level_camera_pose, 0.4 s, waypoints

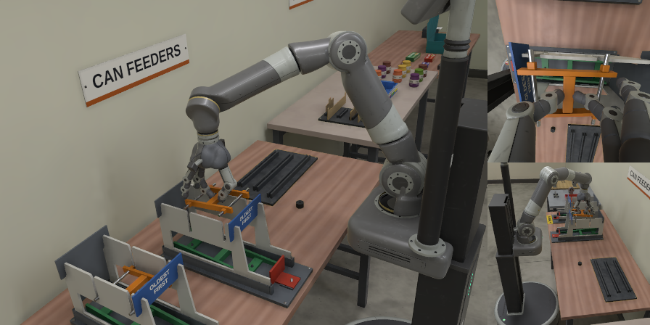R -130 695 1141, 2 100 -1, -85 2 52, 14, tips 0 -20 175, 30 94 177, 0 18 177, -30 95 176. Base. Camera 1748, -3 46 89, 100 7 0
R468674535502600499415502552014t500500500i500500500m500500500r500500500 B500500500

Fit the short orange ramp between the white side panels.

R468682535501600500415501553000t500527487i500501500m500459476r500501500
